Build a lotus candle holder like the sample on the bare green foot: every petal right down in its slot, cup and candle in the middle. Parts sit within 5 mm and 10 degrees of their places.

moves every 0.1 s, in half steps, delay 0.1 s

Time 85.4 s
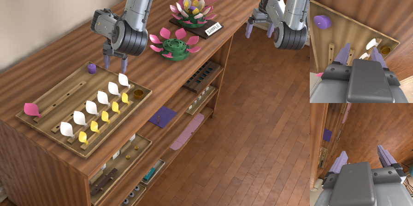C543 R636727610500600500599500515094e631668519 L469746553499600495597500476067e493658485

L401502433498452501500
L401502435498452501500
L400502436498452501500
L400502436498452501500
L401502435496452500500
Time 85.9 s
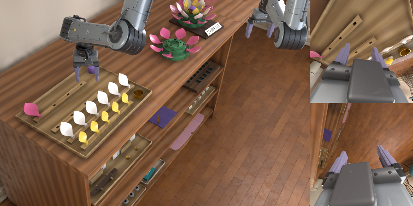C543 R636727610500600500599500515094e631668519 L442747535502600494598499522067e489657485

L401502435496452500500
L401502435498452501500
L402504432498450501500
L401508435498452501500
L402508437498452501500
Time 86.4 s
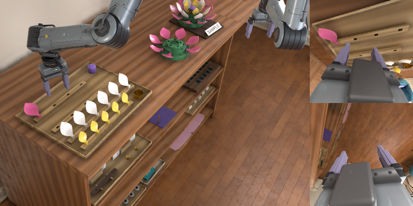C543 R636727610500600500599500515094e631668519 L415749516506600494577500564067e474654490

L411510442498456501500
L425512449497464499500
L443514463498474501500
L465516478498484501500
L486516486498492501500
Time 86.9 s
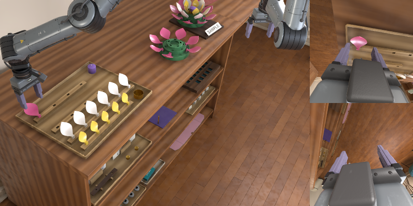C543 R636727610500600500599500515094e631668519 L397752504508600495554499584067e457647500

hold
L499502498
hold
hold
L500512500
L498526501
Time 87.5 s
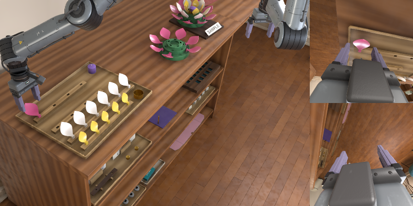C543 R636727610500600500599500515094e631668519 L396753503508600495553500585067e456647502

L499534503
L499536503
L500530500e482498536
L500518500e488498524
L499510498e494498511
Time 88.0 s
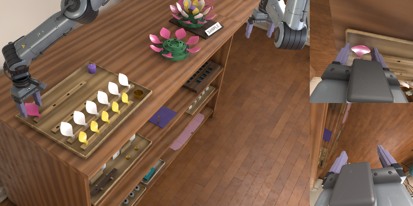C543 R636727610500600500599500515094e631668519 L396762504508600495553500585067e451646511

Le497500503
hold
L500498500
hold
hold
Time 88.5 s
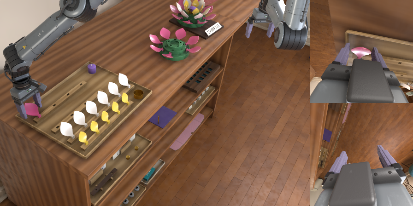C543 R636727610500600500599500515094e631669519 L396762504508600495553500585067e451647511

L500500500502500499480
hold
L498500501500500500500
hold
hold
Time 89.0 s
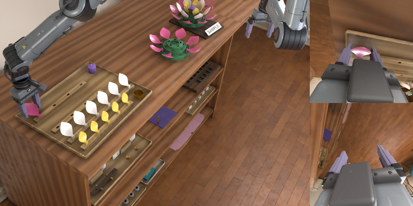C543 R636727610500600500599500515094e631668519 L396762504508600495553500585056e450646512

hold
L500498500
L500482500
L503462501500502500500
L517454510500514500500
L537458521502524499500e550506427
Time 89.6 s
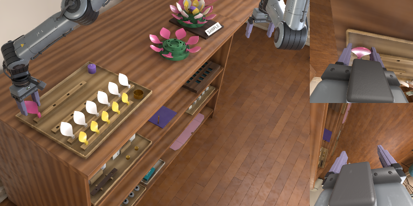C543 R636727610500600500599500515094e631669519 L396757504507600495555500584056e456648501

L549462529502530499500
L564464540502542499500
L584468552503556501500
L599476561503566501500
L603482565504570498500
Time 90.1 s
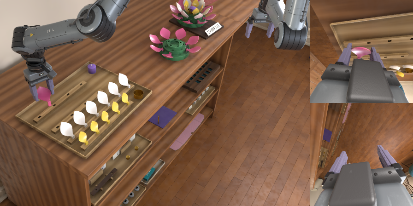C543 R636727610500600500599500515094e631669519 L414747515503600493583501555056e472649484

L604486567504570498500
L604488567504570498500
L606490567504572498500
L604490567504572498500e532504489
L604492567504570498500e529510497
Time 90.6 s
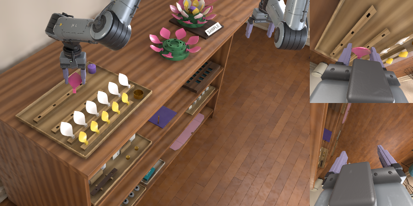C543 R636727610500600500599500515094e631668519 L442743533499600495600500490056e482648478

L606496568504570498500e511506500
L604496567504570498500
L603494565504570498500
L606496567503570497500
L606498567503570497500
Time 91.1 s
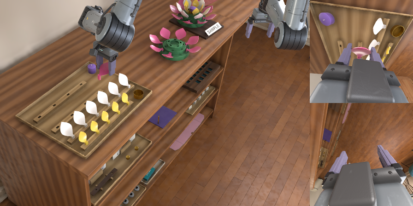C543 R636727610500600500599500515094e631668519 L471742552498600498571500430056e480650481

L604498567503570497500
L605498565501570497500e491538562
L606498567501570497500e505546574
L606500567500570496500
L605500565500570496500
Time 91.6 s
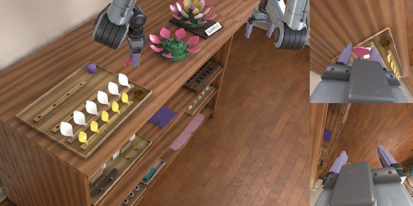C543 R636727610500600500599500515094e631668519 L500741571500600500512500401056e479661499

L605500565498570496500
L607500564498570496500
L606502567498570496500e572540594
L603508565499568498500e585532579
L606514562499568498500e578522572
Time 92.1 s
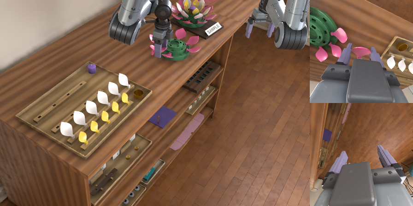C543 R636727610500600500599500515094e631668519 L529742589503600498447500415056e495672525

L597520557499564498500e550510572
L584524552499556498500e519498583
L562532539499542498500e495492582
L539540527499528498500e485490567
L519540514499516498500
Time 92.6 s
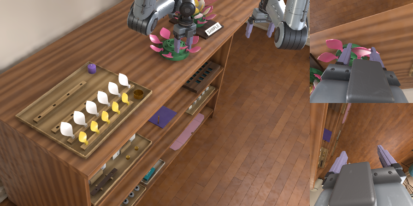C543 R636727610500600500599500515094e631668519 L552749603502600495412499453056e501672546

L504532505
L497518499
hold
hold
hold
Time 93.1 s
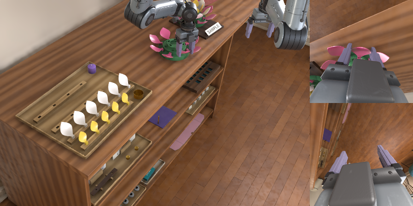C543 R636727610500600500599500515094e631668519 L553754604503600494410500457056e499672549

L500506500
L500510500
L500508500
L500508500502500499500
L500510500505500502500
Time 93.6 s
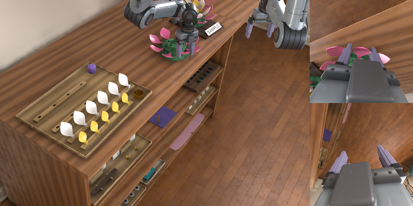C543 R636727610500600500599500515094e631668519 L553756604503600495410500457056e498671550

L500512500508500503500
L500512500
L500512500504500500500
L500510500503500501500
L500508500
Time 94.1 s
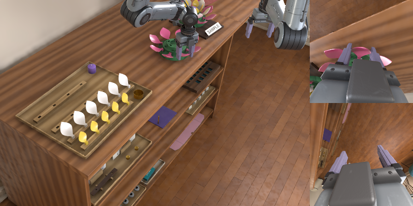C543 R636727610500600500599500515094e631668519 L553759604501600500410500457056e495671551

hold
hold
L501500502500500500511
hold
hold
hold
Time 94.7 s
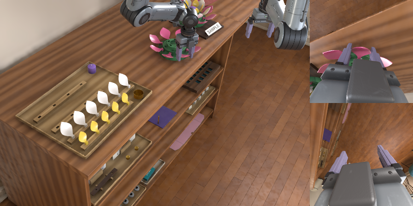C543 R636727610500600500599500515094e631668519 L553760604500600499410500457056e495671551

hold
hold
hold
Le492494516
Le484488535
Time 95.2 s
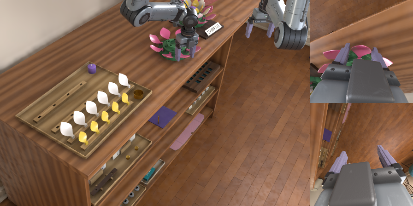C543 R636727609500600500599500515094e631668519 L554760604501600500410500457067e495670553

Le484484544
Le486482545
Le487480547
Le490478548
L500496500e491478545
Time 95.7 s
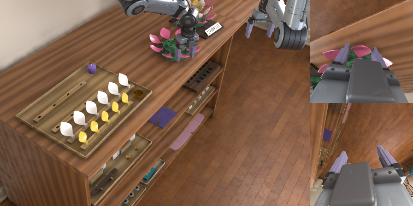C543 R636727610500600500599500515094e631668519 L553760604500600500410500457067e490665565

L500482500e491484525
L497464497500496500500e488494503
L481456486500472500500
L463456474501446502500
L448468463501426502500
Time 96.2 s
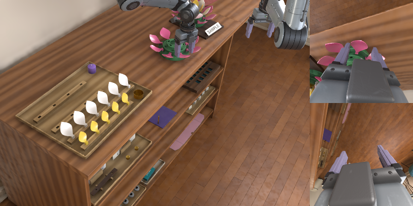C543 R636727610500600500599500515094e631668519 L549751601500600500421500439067e485664563

L443482461501414502500
L437490459501408502500
L438494456501408502500
L438496456499408503500
L438496456499408503500
